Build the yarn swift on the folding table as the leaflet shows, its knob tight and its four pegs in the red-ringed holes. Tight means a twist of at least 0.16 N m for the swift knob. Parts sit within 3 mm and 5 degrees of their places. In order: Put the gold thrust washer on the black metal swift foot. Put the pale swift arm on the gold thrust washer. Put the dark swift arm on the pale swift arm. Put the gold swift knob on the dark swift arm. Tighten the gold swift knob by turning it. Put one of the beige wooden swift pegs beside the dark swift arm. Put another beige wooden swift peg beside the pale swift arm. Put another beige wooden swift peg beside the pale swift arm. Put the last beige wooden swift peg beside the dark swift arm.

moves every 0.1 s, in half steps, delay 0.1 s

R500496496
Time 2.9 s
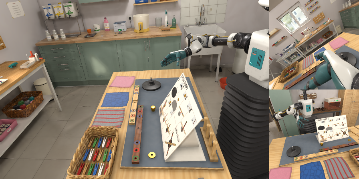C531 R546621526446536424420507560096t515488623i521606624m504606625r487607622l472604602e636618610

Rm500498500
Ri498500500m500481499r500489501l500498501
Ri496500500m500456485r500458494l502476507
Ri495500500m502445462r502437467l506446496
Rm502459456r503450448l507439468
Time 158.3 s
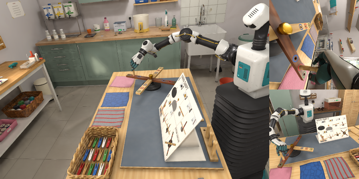C531 R483655593446582519465499406020t515523624i515571626m507544571r490541561l478540557e591595590

hold
Rm500500502r500500502
R509486495l500500501
R521470492
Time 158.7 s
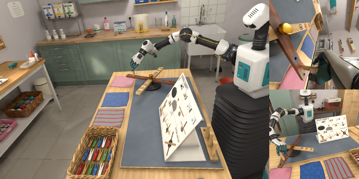C531 R484655593446582519465499406019t515523624i515571626m506543574r490541565l479540559e591595590

R535450486r500499501
R547432482500498500500
R556416478500490500500
R561404474499478498500
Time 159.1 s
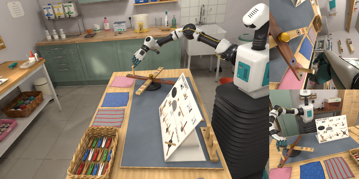C531 R491643590445581518467499406019t515523624i515571626m507543574r490540566l479539560e601588597

R563400467503472497500
R562400461505470496500
R561400453507468496500
R559404445509470495500
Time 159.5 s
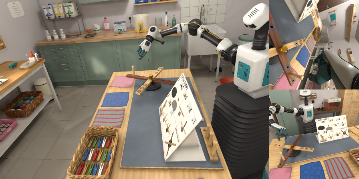C531 R501626585443581511483501401019t515523624i515571626m507543574r490540566l479539560e608584600

R559412437509472495500
R558424433509474495500
R553442437508476498500
R544460444504482499500
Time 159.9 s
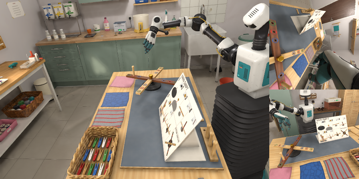C531 R513610573443582506502508400019t515523624i515571626m507543574r490540566l479539560e613576598

R530476460502488499500
R517486480
hold
hold
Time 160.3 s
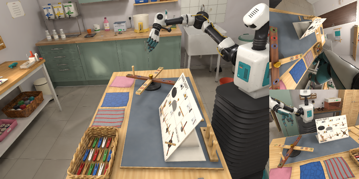C531 R518606567443582503509510401019t515523624i515571626m507543574r490540566l479539560e617572598

R501498498
hold
B500505499
B500513497
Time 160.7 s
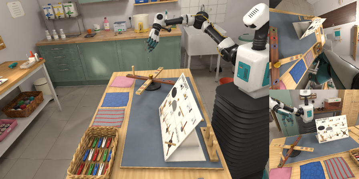C531 R517607567443582503509509401019t515523624i515571626m507543574r490540566l479539560e616572598

B499522496
B499531494
B499539492
B499547490
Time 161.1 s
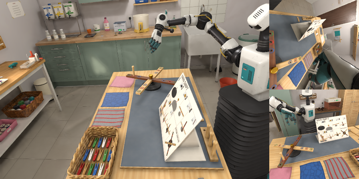C531 R522607559443582503507509401019t515523624i515571626m507543574r490540566l479539560e621571590

B499553489
B499559488
B499563488
B499567487
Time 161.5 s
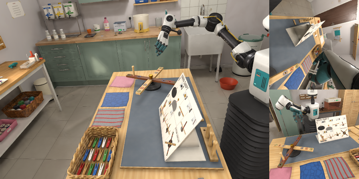C531 R531607540443582505504509401019t515523624i515571626m507543574r490540566l479539560e630572570

B499569486
B498569486
B498568486
B499566486
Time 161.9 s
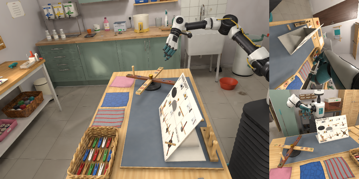C531 R541607517444582508500509400019t515523624i515571626m507543574r490540566l479539560e641572542

B499564487
B499561488
B499555489
B499548490
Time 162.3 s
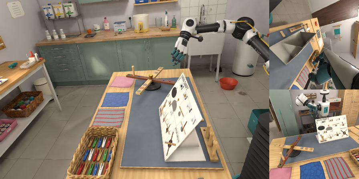C531 R549607496444582510496509401019t515523624i515571626m507543574r490540566l479539560e651572517

B499542491
B499533493
B499525495
B500516497
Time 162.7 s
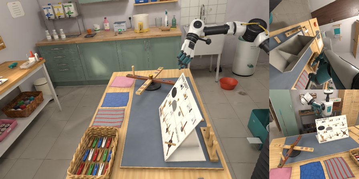C531 R554607483444582512493509401019t515523624i515571626m507543574r490540566l479539560e656572500

hold
hold
hold
hold
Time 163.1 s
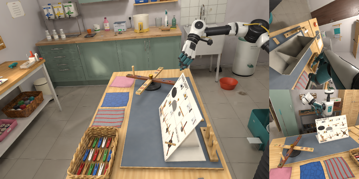C531 R555607482444582511493509401019t515523624i515571626m507543574r490540566l479539560e657572496

hold
hold
hold
hold
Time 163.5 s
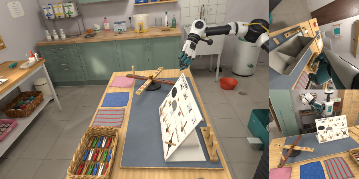C531 R555606480444582512493509401019t515523624i515571626m507543574r490540566l479539560e658572496

hold
R518500472502494499500
R534502444504488500500
R553508424506484499500
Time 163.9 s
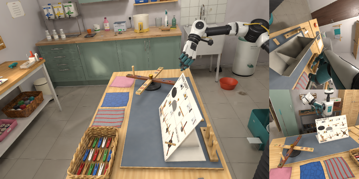C531 R556607478444582511495510401019t515523624i515571626m507543574r490540566l479539560e658572496

R563516422508482498500
R566530420508482498500
R563544422508480498500
R556554423505480497500
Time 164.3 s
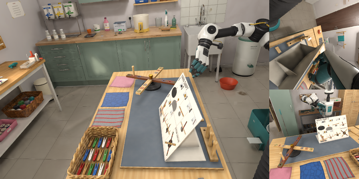C531 R568612463443582509507516401019t515523624i515571626m507543574r490540566l479539560e665573499

R550562423504480498500
R543568427502480499500
R539572428500480500500
R534576431499480498500
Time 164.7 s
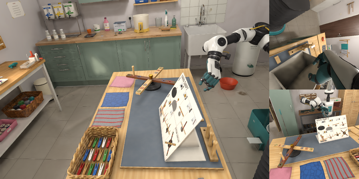C531 R578625448443582504520518404019t515523624i515571626m507543574r490540566l479539560e667578502

R529578431495478498500
R524580433490476498500
R520582435486476498500
R515578442483478497500
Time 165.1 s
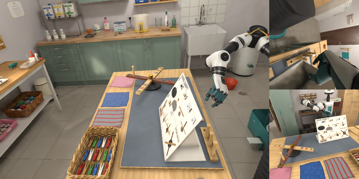C531 R583641435445583492535514407019t515523624i515571626m507543574r490540566l479539560e663582503

R509572449480478496500
R503560459483482497500
R499548470486486498500
R498526481
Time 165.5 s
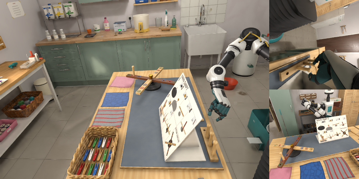C531 R585655425449583475547502412019t515523624i515571626m507543574r490540566l479539560e654584501

hold
hold
R502496499
hold
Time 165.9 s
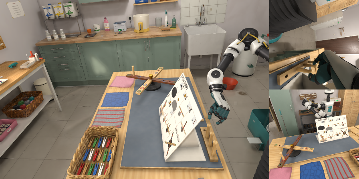C531 R585658424450582472549500413019t515523624i515571626m507543574r490540566l479539560e651584500

hold
hold
R501498497
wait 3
R489514490500498500500
R477532484
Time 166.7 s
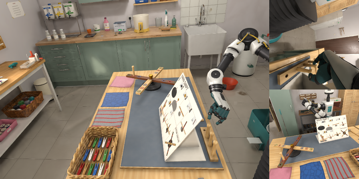C531 R585658424450582472549500413019t515523624i515571626m507543574r490540566l479539560e651584500

R472540482
R474536483t501505500i500494500
R481526487
R489518492t500505500i500493500
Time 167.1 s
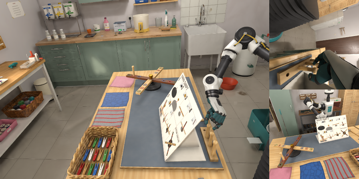C531 R579666421451582471550500413015t515525624i515568626m507543574r490540566l479539560e640579491

R496508495t500504500i500493500
Rt500504500i501493500
Rt500504500i501493500
Rt500504500i501493500
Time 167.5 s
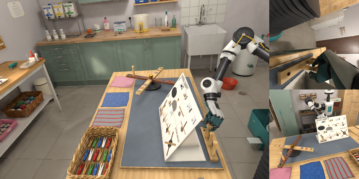C531 R578668420450582471550500413007t515530624i516561626m507543574r490540566l479539560e638578489

Rt500502500i500496500
Rt500504499i500494498
Rt501509497i502491496m500500497r500500498l500500498
Rt501513496i502488495r500500497l501500497
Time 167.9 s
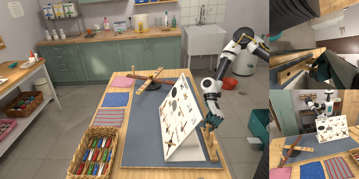C531 R578668420450582471550500413004t515531625i516557627m507543574r490540566l479539560e638578489

Rt501512496m500500497r500500497
Rt501512497i502488496m500500497r500500497l501501497
Rm500500497r500500497
R503492496m500500497r500500497l500500498
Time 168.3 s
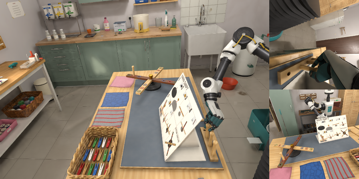C531 R578668420450582471550500413003t515532624i516556626m507543570r490540562l479540556e638578489

R503482496m500500497r500500497l500500498
R501472497
R502466499m500500497r500501497l500501498
R504458498
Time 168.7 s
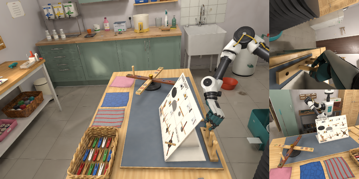C531 R578666420450582471550500413003t515532624i517557626m507543567r490540559l479540554e639578490

R507448497498502501500
R515434495498504501500m500501498r499501499l500501498
R524424495499504503500
R527424496499506503500
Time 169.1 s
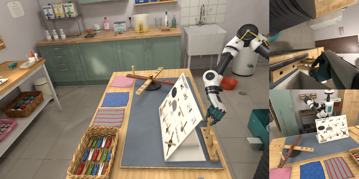C531 R579656420450582471549500413003t515532624i517556626m507544564r490541557l478541552e645576492

R526436499499504503500m500501499r500502499
R518456500498504501500
R509476500
R504492498500500500500
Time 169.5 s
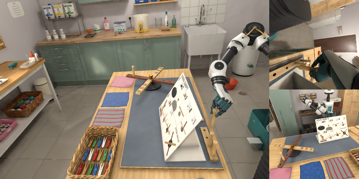C531 R584644420447580473546500411004t515532624i517556626m507545563r490543556l478542551e654576497

hold
hold
hold
B501496498
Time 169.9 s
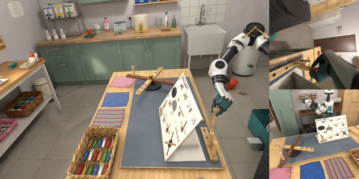C531 R584643420447580473546500411004t515532624i517556626m507545563r490543556l478542550e655576497

B503489496
B505480493
Rt502512496 B506472490
B508465487
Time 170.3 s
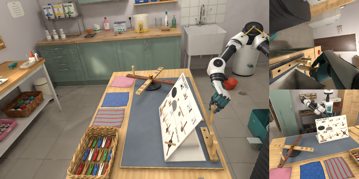C531 R582643427447580473545500410004t515532624i517556626m507545563r490543556l478542550e654577503

B509459485
R501496497 B510454483
B512449481
B513444480
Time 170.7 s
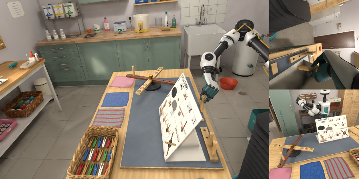C531 R578643455445580476540500408004t515532624i517557626m507545563r490543556l478542550e654577527

B513441479
B513440478
B513439478
B513441478
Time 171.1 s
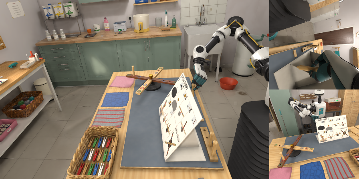C531 R574643484444580479534500406004t515532624i517557626m507545563r490543556l478542550e655577548

B513442478
B512444480
B511447481
B510453483
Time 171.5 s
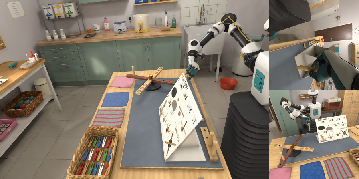C531 R573643516443580483528500404004t515532624i517557626m507545563r490543556l478542550e657576575

B510459485
B508465487
B506473490
B505481493
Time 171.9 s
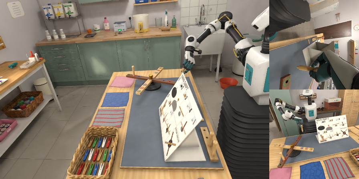C531 R574643538442580485524500403004t515532624i517557626m507545563r490543556l478542550e660576594

Rt503512497 B503489495
hold
hold
R486498524499508506500
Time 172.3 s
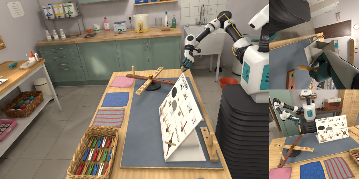C531 R574643543442580486523500403004t516532624i517557626m507545563r490543556l478542550e661576600

R467500558498516510500
R453500588496522514500
R449500596497524515500
R448498600500524516500
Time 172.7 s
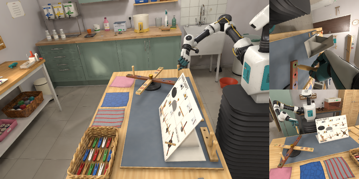C531 R565643558434575492510499401004t516532624i517557626m507545563r490543556l478542550e665585605

R449498602500522513500
R450498603502518512500
R453500606500516510500
R457500608500514510500
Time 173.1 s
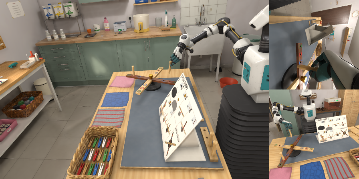C531 R556644576429570500499499400004t516532624i517557626m507545563r490543556l478542550e664588606

R457502608501512507500
R460502603502508506500
R461504594503506503500
R470504577503504503500
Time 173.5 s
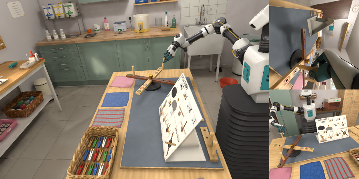C531 R546645600426567505492498400004t517532624i517557626m507545563r490543556l478542550e655587604

R476502559
R488498533501502502500
hold
hold
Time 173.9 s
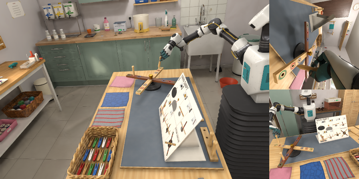C531 R542646608425566506491499400004t517532624i517557626m507545563r490543556l478542550e648587602

hold
hold
Rt500512496
hold
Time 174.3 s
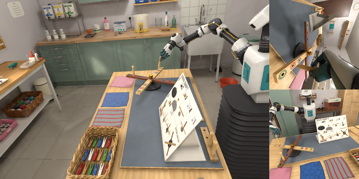C531 R542645608425566506490499400004t517532624i517557626m507545563r490543556l478542550e649587603

R503496497
hold
hold
R500506500
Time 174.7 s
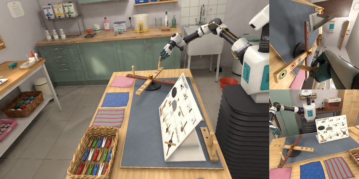C531 R542646608425566506490499400004t515533624i517557626m507545563r490543556l478542550e649587603

R497516500
R499522498
R500522497
R503516497t502511497i501487495
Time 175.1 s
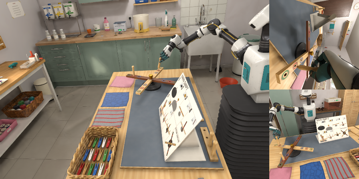C531 R542649608425566506490499400003t515533624i517557626m507545563r490543556l478542550e647588602

R503512497
R507504496
R509502495499500498500
R500496497500500490500
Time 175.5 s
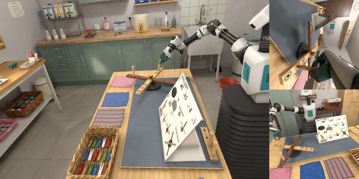C531 R543652608425566506490499400004t516532624i516556626m507545563r490543556l478542550e647589603

R487494500499500480500
R476496499498500473500
R473498499497500471500
R483496498498500481500
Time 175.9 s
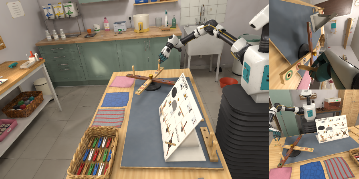C531 R540653609435576506490499400004t516532624i516556626m507545563r490543556l478542550e640588599

hold
hold
hold
R502496496
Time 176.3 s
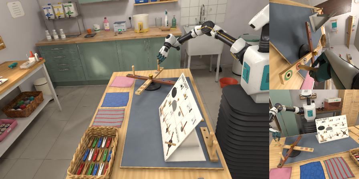C531 R538653609440580505490499400004t516532624i516556626m507545563r490543556l478542550e634588597

R501500494
R502506493
R505508493
R505506496
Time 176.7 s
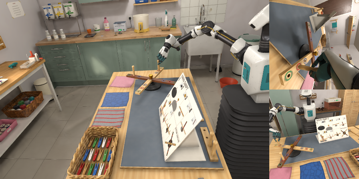C531 R538654608440580505490499400004t516532624i516556626m507545563r490543556l478542550e634588597

R503502497
R503500497
hold
hold
